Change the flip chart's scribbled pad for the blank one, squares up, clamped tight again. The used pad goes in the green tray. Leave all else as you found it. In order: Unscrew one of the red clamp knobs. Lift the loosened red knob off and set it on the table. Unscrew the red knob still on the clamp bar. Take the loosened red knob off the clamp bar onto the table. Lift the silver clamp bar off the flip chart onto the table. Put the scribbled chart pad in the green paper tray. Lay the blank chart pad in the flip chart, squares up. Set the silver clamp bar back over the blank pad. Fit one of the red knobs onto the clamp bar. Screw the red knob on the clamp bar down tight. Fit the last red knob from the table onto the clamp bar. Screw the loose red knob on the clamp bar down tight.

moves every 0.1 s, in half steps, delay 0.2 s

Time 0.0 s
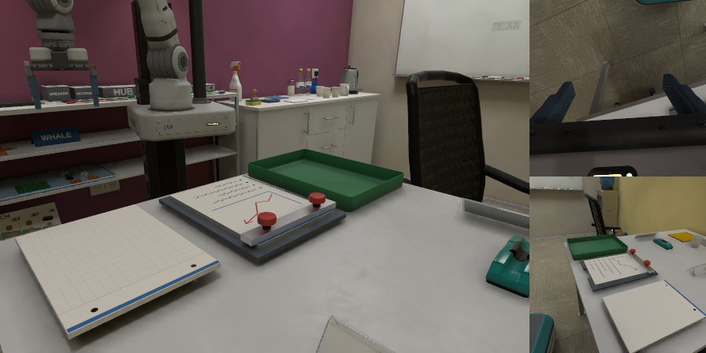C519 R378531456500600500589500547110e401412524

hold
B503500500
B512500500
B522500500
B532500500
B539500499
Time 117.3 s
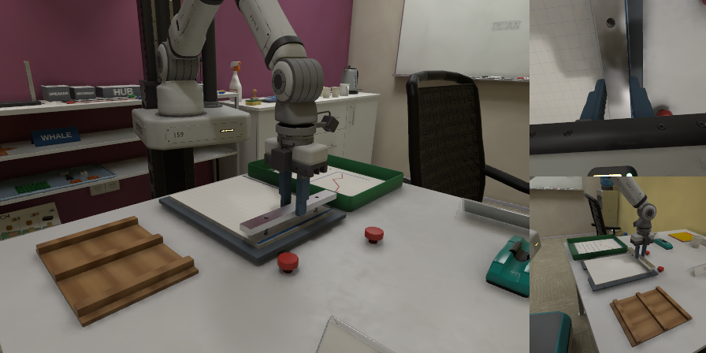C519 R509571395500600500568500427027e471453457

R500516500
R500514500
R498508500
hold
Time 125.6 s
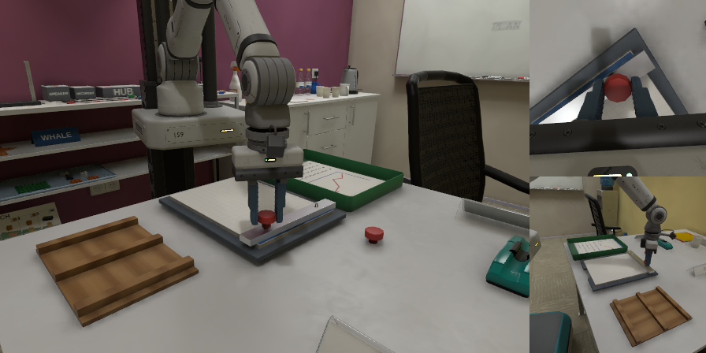C519 R496570383500600500402500480032e465456452

R500502500500620500500
R500502500500620498500
R500502500500622498500
R500502500500622498500
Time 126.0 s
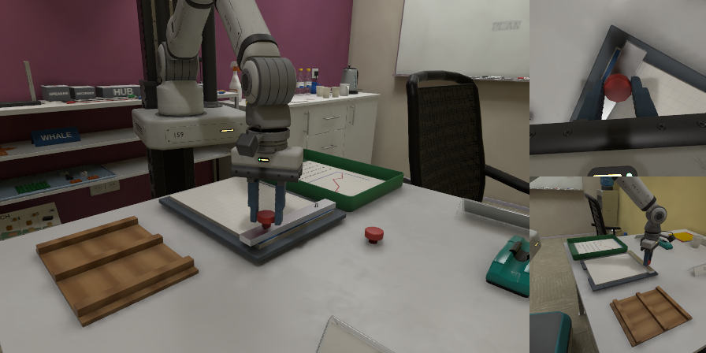C519 R496570383500600500407500536032e465456452

R500502500500622498500
R500502500500622498500
R500502500500622500500
R500502500500620500500
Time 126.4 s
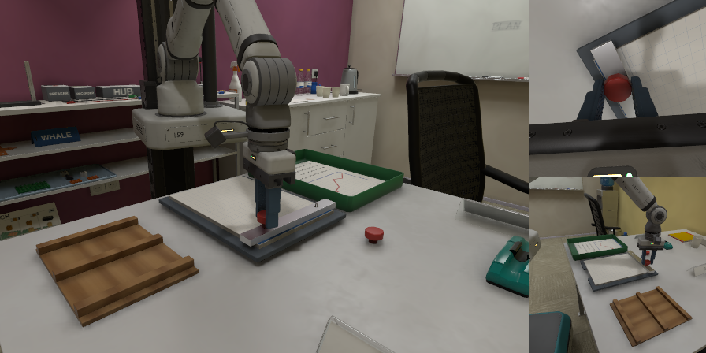C519 R496570383500600500470500596032e465456452

R500502500500620498500
R500502500500622498500
R500502500500622500500
R500502500500622500500
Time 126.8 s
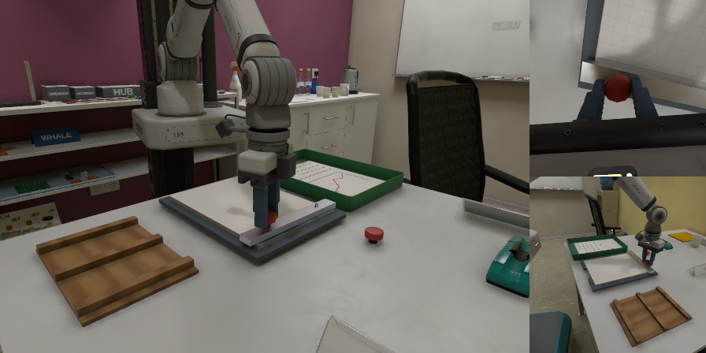C519 R496570383500600500556500583032e465456452

R500502500500622498500
R500502502500620498500
R500502502500620498500
R500502502500620498500
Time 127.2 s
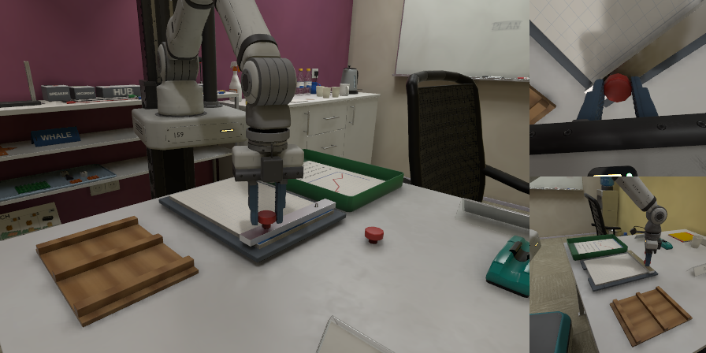C519 R496570383500600500600500507032e465456452

R500502502500622498500
R500502502500622498500
R500502500500620498500
R500502500500620498500
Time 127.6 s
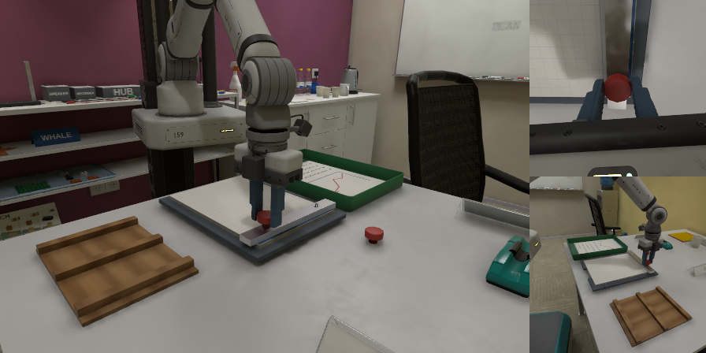C519 R496570383499600500567500426032e465456452

R500502500500620498500
R500502500500620500500
R500502500500622500500
R500502500500614500500
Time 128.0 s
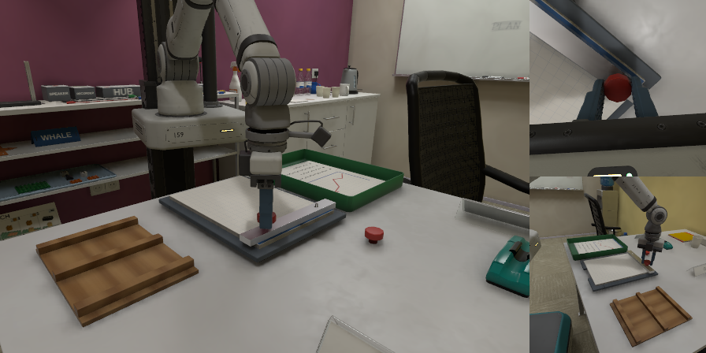C519 R496570383500600500484500401032e465456452

R500502500500570500500
R500502500500526500500
hold
hold
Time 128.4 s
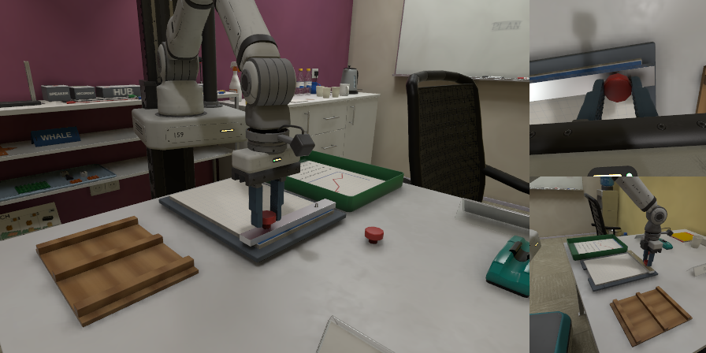C519 R496570383500600500421500438032e465456452

R500502500500498500510
R500502500500498500509
hold
hold
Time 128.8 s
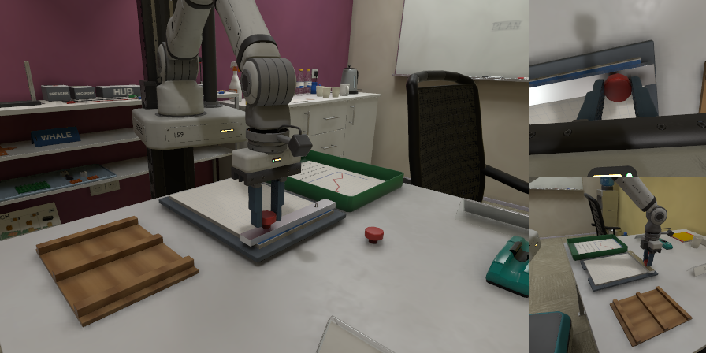C519 R496570383500600500420500440035e465456452

R500498500500492500500
R500498500500450500500
R500498500500404500500
R500498502500384500500
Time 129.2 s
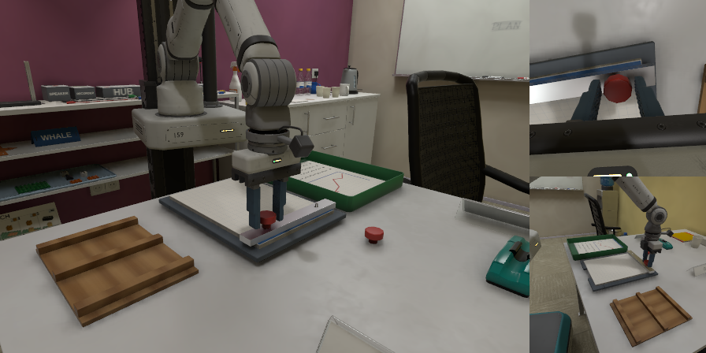C519 R496570383500600500424500435041e465456452

R500498502500380500500
R500498500500380500500
R500498500500380500500
R500498500500380500500
